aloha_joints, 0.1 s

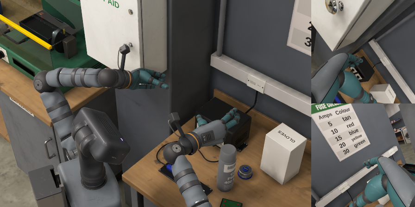R joints 115 38 -70 120 -136 75 -44, 472 3 416, 58 76 -29, 81 -51 29, 96, tips 15 -12 123, 24 105 124, 6 106 125, -10 40 68, -22 38 65. L joints 19 132 35 120 -75 74 -23, 386 226 414, 84 -41 -34, -27 -88 39, 96, tips 15 12 123, 21 -106 124, 4 -106 125, -13 -107 122, -28 -104 102. Torso joints 631. Camera -157 -1018 1549, 28 68 -67, 92 -39 -2
[0.339, 2.297, 0.607, 2.091, -1.307, 1.295, -0.398, 1.00, 0.015, 0.012, 0.123, 0.021, -0.106, 0.124, 0.004, -0.106, 0.125, -0.013, -0.107, 0.122, -0.028, -0.104, 0.102, 2.002, 0.670, -1.229, 2.094, -2.366, 1.315, -0.763, 1.00, 0.015, -0.012, 0.123, 0.024, 0.105, 0.124, 0.006, 0.106, 0.125, -0.010, 0.040, 0.068, -0.022, 0.038, 0.065, 0.631]

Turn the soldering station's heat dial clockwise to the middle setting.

[0.339, 2.297, 0.607, 2.090, -1.307, 1.295, -0.398, 1.00, 0.015, 0.012, 0.123, 0.021, -0.106, 0.124, 0.004, -0.106, 0.125, -0.013, -0.107, 0.122, -0.028, -0.104, 0.102, 1.999, 0.664, -1.233, 2.095, -2.374, 1.317, -0.758, 1.00, 0.015, -0.009, 0.124, 0.024, 0.100, 0.125, 0.006, 0.103, 0.125, -0.010, 0.040, 0.066, -0.021, 0.040, 0.059, 0.631]
